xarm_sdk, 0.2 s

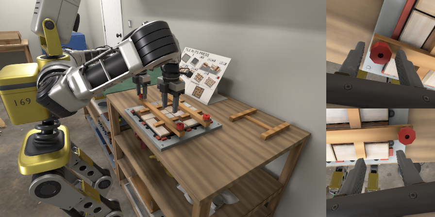R 426 -147 1001, 0 0 -100, 28 -96 0, 50. L 411 157 939, 0 0 -100, 23 -97 0, 51. Base. Camera 93 -768 1364, 39 80 -46, 90 -43 2
right.set_servo_cartesian([425.7, -147.2, 1001.4, 180.0, 0.2, 16.4])
right.set_gripper_position(386)
left.set_servo_cartesian([410.7, 157.1, 938.6, -180.0, -0.1, 13.0])
left.set_gripper_position(391)
base.move(0.0, 0.0, 0.0)

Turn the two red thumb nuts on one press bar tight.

right.set_servo_cartesian([435.0, -165.2, 980.4, 180.0, 0.2, 21.4])
left.set_servo_cartesian([410.5, 157.0, 938.6, -180.0, -0.1, 40.5])
